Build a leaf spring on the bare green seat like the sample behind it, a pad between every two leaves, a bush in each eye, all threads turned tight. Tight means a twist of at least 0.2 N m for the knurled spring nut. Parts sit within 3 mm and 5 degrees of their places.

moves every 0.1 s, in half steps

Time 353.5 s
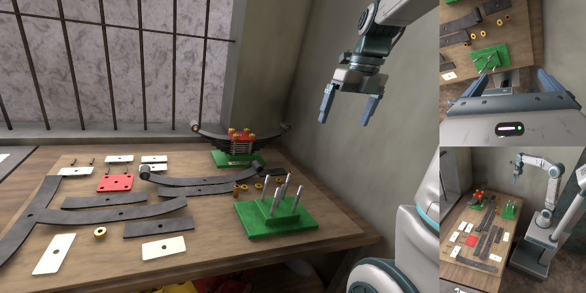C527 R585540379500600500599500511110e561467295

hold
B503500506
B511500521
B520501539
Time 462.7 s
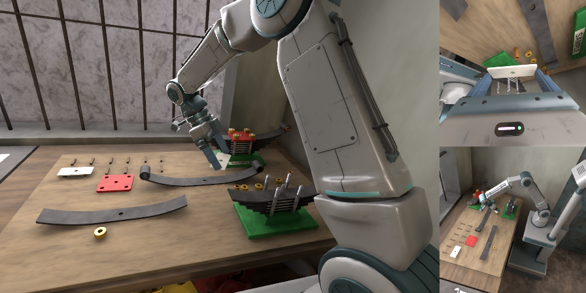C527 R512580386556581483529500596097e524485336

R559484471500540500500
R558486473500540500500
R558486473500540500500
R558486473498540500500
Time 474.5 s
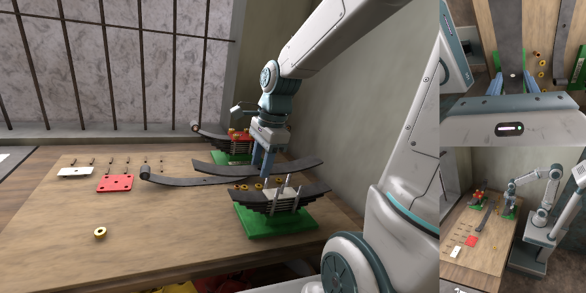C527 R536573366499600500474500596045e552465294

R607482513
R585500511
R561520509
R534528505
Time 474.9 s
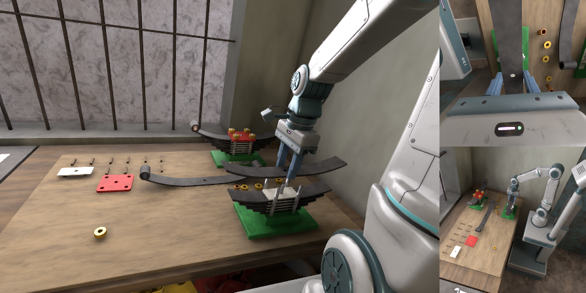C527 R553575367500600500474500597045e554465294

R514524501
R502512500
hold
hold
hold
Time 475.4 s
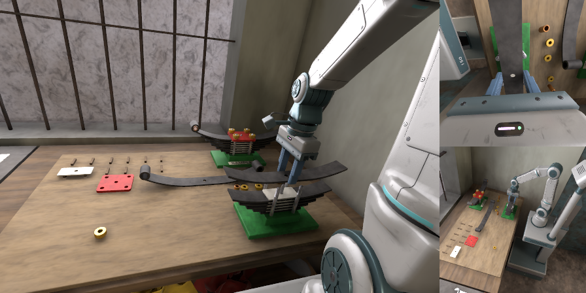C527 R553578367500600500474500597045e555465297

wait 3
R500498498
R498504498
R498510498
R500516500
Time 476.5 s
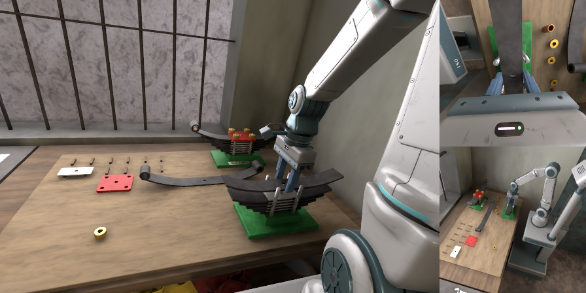C527 R553585367500600500474500597045e555466301

R500526500
R500526500
R500520498
R502512500
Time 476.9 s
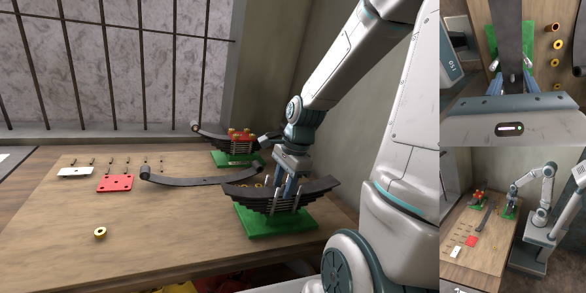C527 R553591367500600500474500597045e555467306

hold
R500498500
hold
hold
R500496500
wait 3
R500500500500500500510
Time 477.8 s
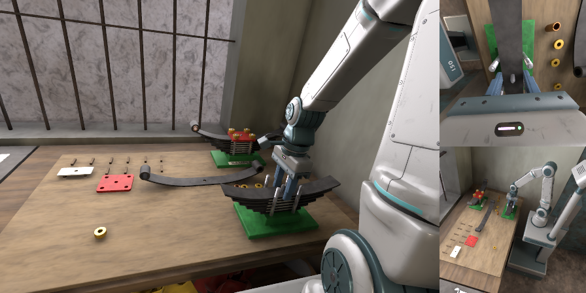C527 R553591367500600500474500597045e555467307

R500500500500500500508
hold
hold
R500492500
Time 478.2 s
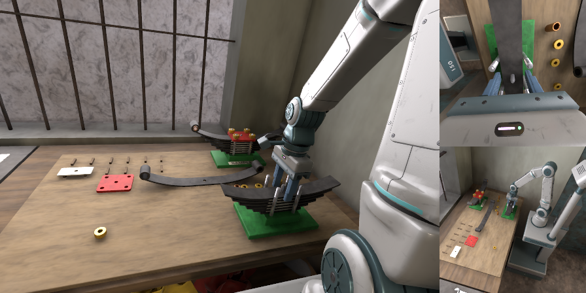C527 R553591367500600500474500597053e555467307

R500474500
R496450500
R488422501500498498500
R470410504500492496500
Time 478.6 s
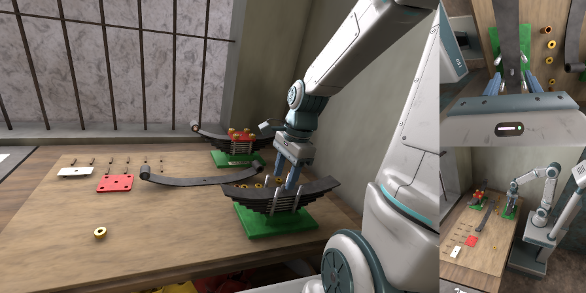C527 R552579367501600500473500596053e555466300

R441416509502482494500
R415440515503476492500
R398474520503472488500
R392500521505470488540
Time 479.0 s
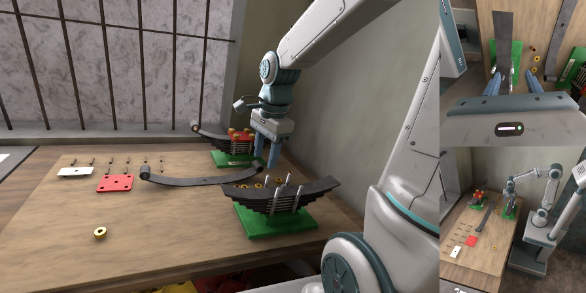C527 R534569371508600503457501590058e552465295

R388516521507468491540
R388520521507468491537
R388522521507468491500
R388522523509468491500
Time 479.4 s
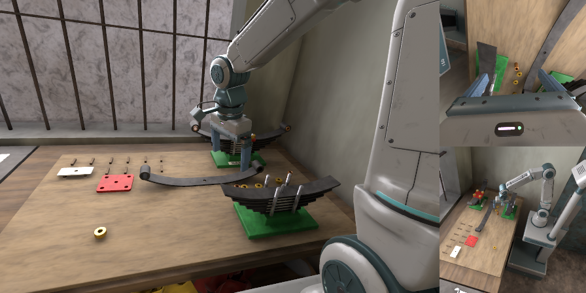C527 R511573376513599510438500578110e547467307

R386522521509468491500
R388522521509468493500
R386522523511470493500
R388520523511470493500
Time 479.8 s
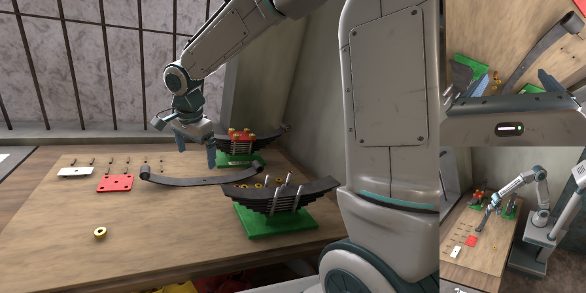C527 R488578381516597520422500563110e537473320

R386520523511468493500
R386522523510468495500
R386522523512468495500
R386520523512468495500
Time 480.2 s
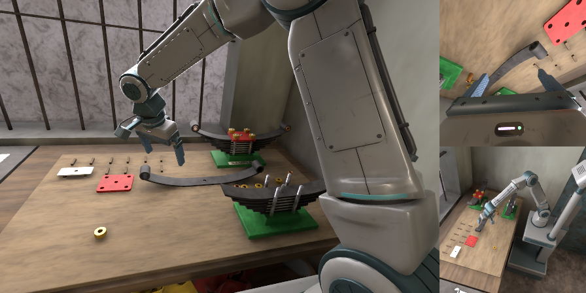C527 R465582386515594530410501544110e524481330

R386520523512468497500
R386520523512470497500
R384520523512468497500
R384520523512468499500
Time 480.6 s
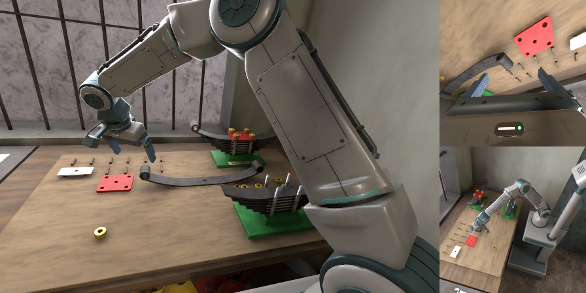C527 R441586391510591540403501523110e509492335

R384520523514468501500
R384520523514468501500
R382520523514468501500
R382520523514468501500
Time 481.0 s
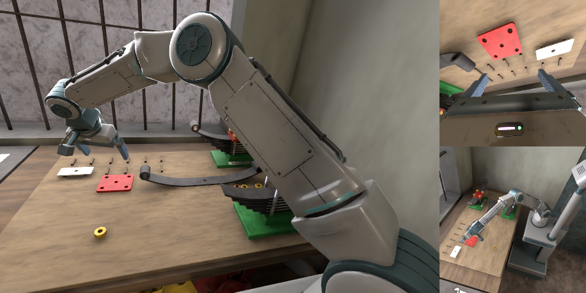C527 R417591396501587550400500501110e495506337

R382518523514468501500
R386524523512468503500
R394536522512472503500
R414548519510476503500
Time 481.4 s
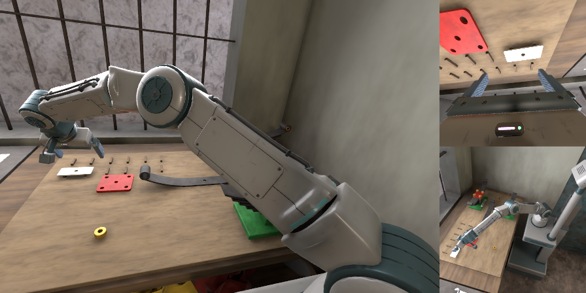C527 R395597400489583555402501481110e482525337

R443558511508484503500
R469554508504490502500
R490542505502496502500
R496526502
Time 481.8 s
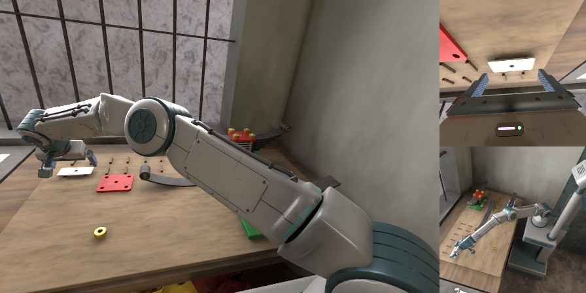C527 R389607402485581557403500475110e476538336

hold
R500502500
hold
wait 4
R502506500
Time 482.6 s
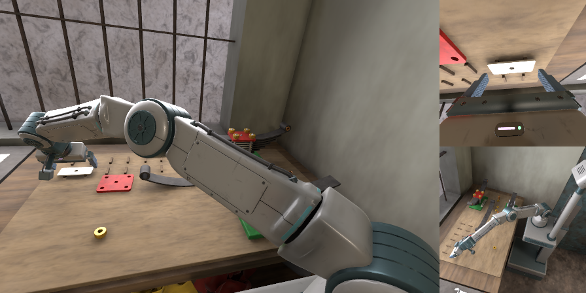C527 R389608402485581557403500475110e476538336

R502512500
R502516500
R502512500
hold
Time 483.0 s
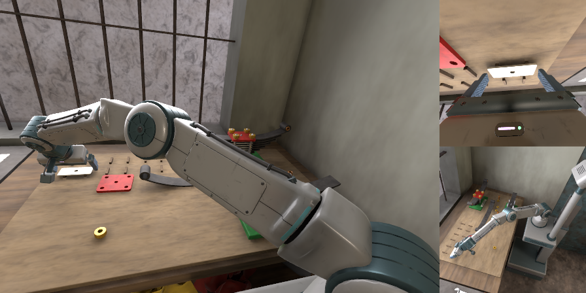C527 R389611402485581557403500475110e476539336

hold
R500500500
R500500500500500500484
hold
hold
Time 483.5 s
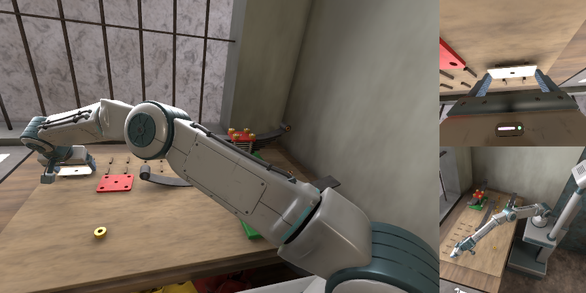C527 R389611402485581557403500475097e476539336

hold
hold
R500500500500500500496
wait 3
R502478498
R506456498500502500500
R522430498500510500500
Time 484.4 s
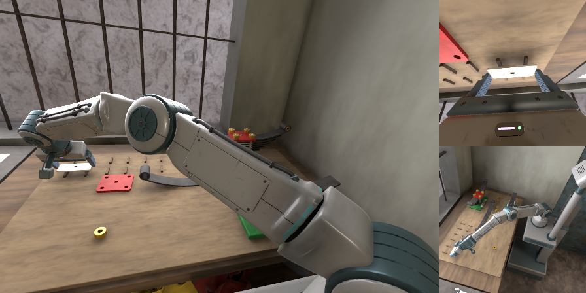C527 R390605401486581557403500476097e477537336

R541424495500520500500
R561436493500532500500
R575462490500538500500
R581482490500540500500
